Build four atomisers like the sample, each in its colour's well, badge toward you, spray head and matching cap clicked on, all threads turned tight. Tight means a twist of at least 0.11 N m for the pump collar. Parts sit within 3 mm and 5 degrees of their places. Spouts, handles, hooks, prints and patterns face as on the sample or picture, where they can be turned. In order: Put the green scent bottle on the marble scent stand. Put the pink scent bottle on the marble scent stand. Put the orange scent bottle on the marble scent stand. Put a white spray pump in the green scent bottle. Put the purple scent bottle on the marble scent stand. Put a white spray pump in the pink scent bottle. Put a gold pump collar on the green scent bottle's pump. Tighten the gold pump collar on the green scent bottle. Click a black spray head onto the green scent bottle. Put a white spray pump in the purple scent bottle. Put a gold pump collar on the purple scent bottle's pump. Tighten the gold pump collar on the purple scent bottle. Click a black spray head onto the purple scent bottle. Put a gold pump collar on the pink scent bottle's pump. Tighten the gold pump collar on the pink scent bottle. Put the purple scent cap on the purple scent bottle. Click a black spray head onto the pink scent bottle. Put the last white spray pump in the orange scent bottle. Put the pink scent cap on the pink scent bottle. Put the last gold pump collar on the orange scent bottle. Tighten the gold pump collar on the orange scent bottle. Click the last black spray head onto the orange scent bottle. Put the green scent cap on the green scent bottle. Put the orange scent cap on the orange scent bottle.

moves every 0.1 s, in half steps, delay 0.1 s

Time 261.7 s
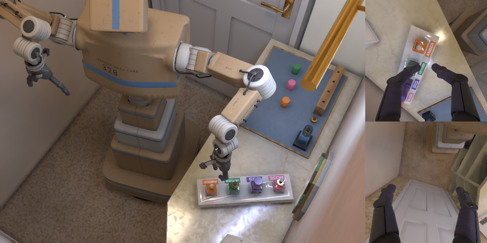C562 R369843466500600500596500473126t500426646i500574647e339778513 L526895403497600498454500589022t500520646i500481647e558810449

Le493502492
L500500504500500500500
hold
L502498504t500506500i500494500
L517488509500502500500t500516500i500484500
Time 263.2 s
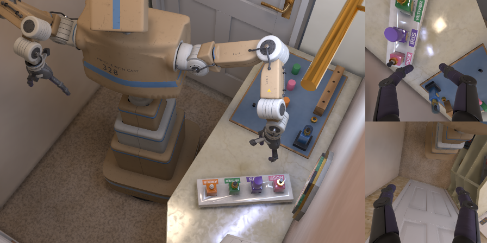C562 R369842466500600500596500473126t500426646i500574647e339778513 L576891425499600499462500592055t500536646i500464647e570804476

L612500576500506498500
L603498587500506498500
L595498597500506496500
L580500606502508496500
L564498614502508498500
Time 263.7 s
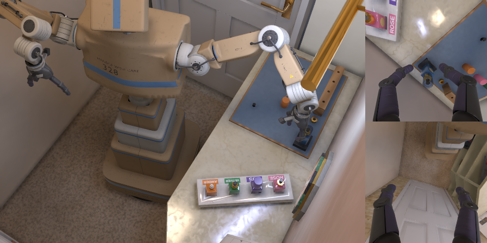C562 R369842467500600500596500473126t500426646i500574647e339778513 L604891447499600499467500594055t500536646i500464647e572803488

L551498623500506498500
L538500630500506498500
L524500633502506498500
L512500633502506500500
L506506634502506500500
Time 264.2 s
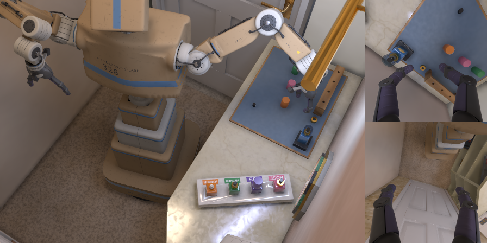C562 R369842467500600500596500473126t500426646i500574647e339778512 L614891480500600500473500596055t500536646i500464647e569801506

L504514634502506500500e476492558
L503530628e482502549
L503548620502504498500
L503574600500504498500
L501590574500504500500
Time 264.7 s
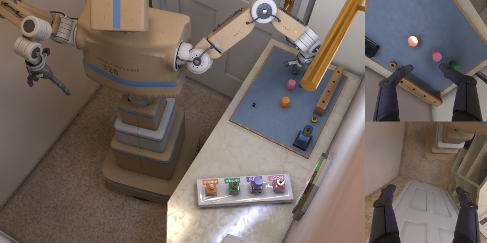C562 R369842467500600500596500473126t500426646i500574647e339778512 L615899513500600500478500598055t500536646i500464647e565802522

L501586542502502500500
L499566516
L498534504
R496504500 L498512500
hold
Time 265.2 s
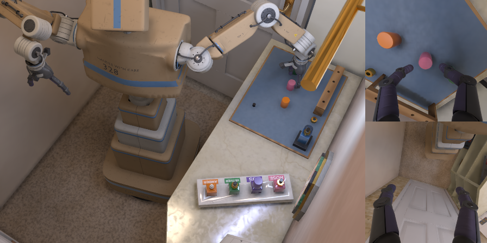C562 R369842467500600500596500473126t500426646i500574647e339778512 L616916521500600500479500598055t500536646i500464647e568814527

hold
hold
hold
L498512500t500495500i500505500
L496524500
L498538500t500495500i500505500
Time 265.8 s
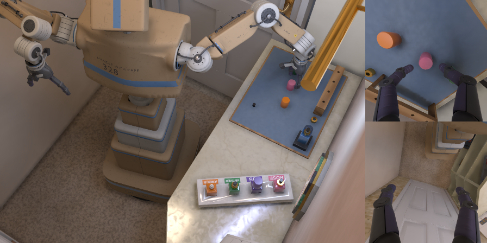C562 R369842467500600500596500473126t500426646i500574647e339778512 L616917521500600500479500598054t500535646i500465647e569815527

L498546500t500494500i500505500
L498538500t500494500i500505500
L498524500t500494500i500505500
L498512500t500494500i500505500
Lt500494500i500505500
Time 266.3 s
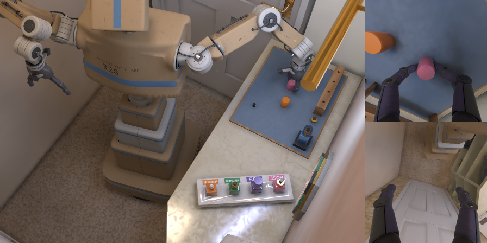C562 R369842467500600500596500473126t500426646i500574647e339778512 L615926521500600500479500598037t500526646i500472647e571821527

Lt500494500i500505500
L498496502t500498499i500503499
L498476502t500496498i500508498
L498452498t500493497i500513496
L495430490500502500500t500491497i500514496
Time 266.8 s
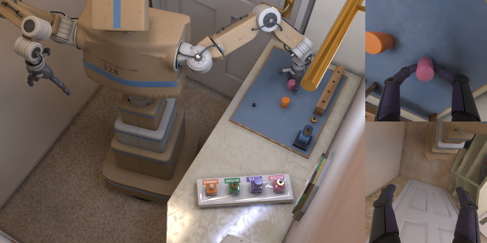C562 R369842467500600500596500473126t500426646i500574647e339778512 L616924521500600500479500598031t500522646i500475647e570820527

L492414477500504500500t500490497i500514496
L487406453500508500500
L481412427498514500500
L475428404498518502500
L472446388500522502500
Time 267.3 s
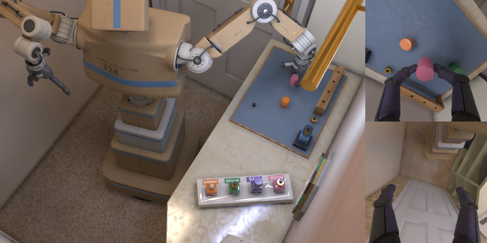C562 R369842467500600500596500473126t500426646i500574647e339778512 L613902511501600500485500599029t500522646i500476647e565804524

L469468380500522502500e500468444
L469482374498524500500e506478439
L469492374498524500500
L469496374498526500500
L469498376498526502500
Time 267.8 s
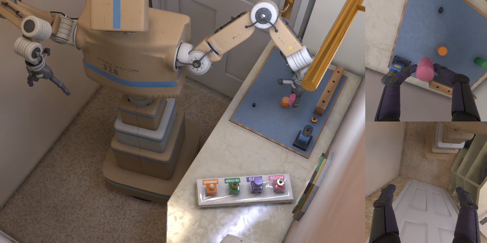C562 R369842466500600500596500473126t500426646i500574647e339778512 L606893478501600501506499600029t500522646i500476647e565796508

L469498376498526502500
L469498376498526500500
L467498376498526500500
L467498376498526500500
L469498372498526500500
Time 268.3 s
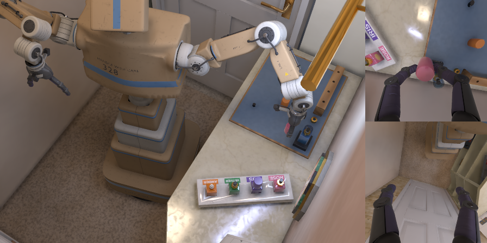C562 R369842466500600500596500473126t500426646i500574647e339778512 L598892445500600501530499595029t500522646i500476647e568798487

L469496372498524500500
L469498374498522500500
L469502376498520498500
L472512388496516498500
L478526421496512500500
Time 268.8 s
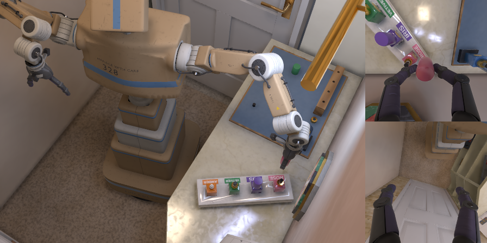C562 R369842466500600500596500473126t500426646i500574647e339778513 L590892410500600502549499587029t500522646i500476647e561804457

L489534455
L497524480498504500500
L498508496498502500500
hold
hold
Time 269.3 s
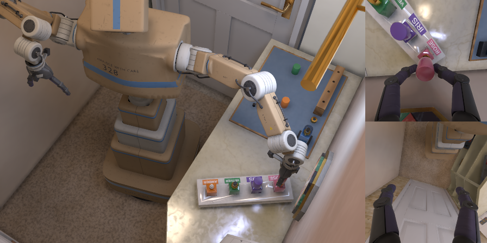C562 R369842466500600500596500473126t500426646i500574647e339778513 L587898398500600501554499584029t500522646i500476647e556811446

hold
hold
L500502504498500500500t500485494i500523491
L502506504t500476490i500534484
L502508504t500474489i500537482
L500510504t500475489i500537482
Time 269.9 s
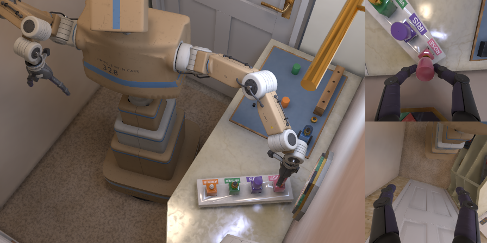C562 R369842466500600500596500473126t500426646i500574647e339778513 L587898398500600500554500584028t500521646i500477646e557811447

L500518502
L498526502
L498528504
L498524504
L498520502498500498500
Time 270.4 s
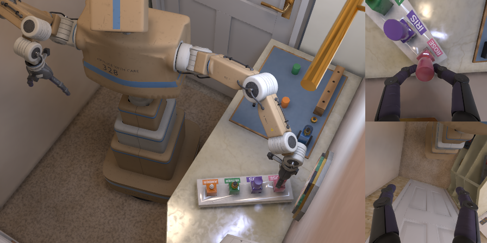C562 R369842466500600500596500473126t500426646i500574647e339778513 L588904398500600500554500584027t500520646i500477646e558814446

L498518502
L500516502
L498516502
L498516502
L498518504
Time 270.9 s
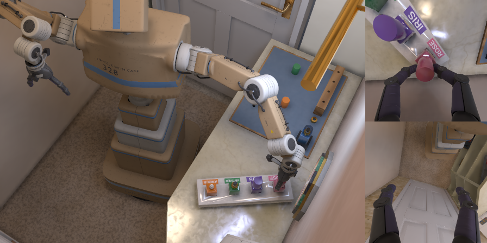C562 R369842466500600500596500473126t500426646i500574647e339778513 L588909398500600499554500584027t500520646i500477646e559817446

L500518504
L500524502
hold
L500520504
L500510504
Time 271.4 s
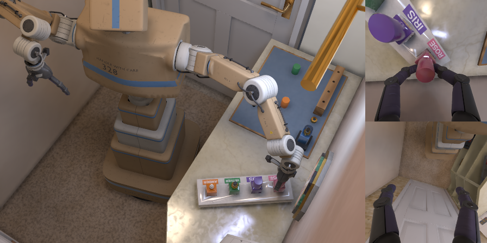C562 R369843467500600500596500473126t500426646i500574647e339778512 L588910398501600499554501584027t500521645i500477645e559818445

L500502504
L500494502
L500488504
L500488504
hold
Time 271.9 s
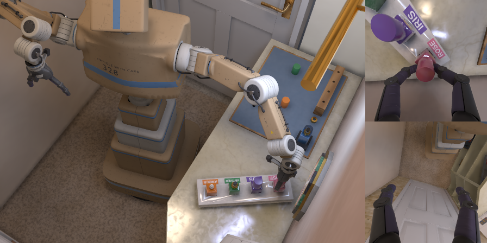C562 R369842466500600500596500473126t500426646i500574647e339778513 L588909398500600499554501584027t500521645i500477646e559817446

hold
hold
L498506502
L498512502
L498510502
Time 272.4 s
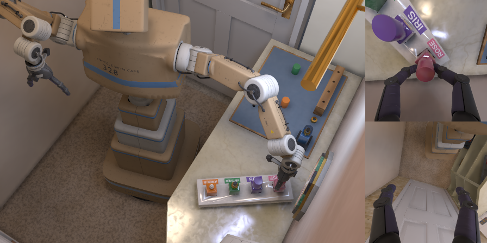C562 R369842466500600500596500473126t500426646i500574647e339778513 L588909398500600499554501584027t500521645i500477646e559817446

hold
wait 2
L500500502t500487495i500520493
L500496502t500501500i500501500
L498478504t500502500i500498500
L498460504t500504500i500496500
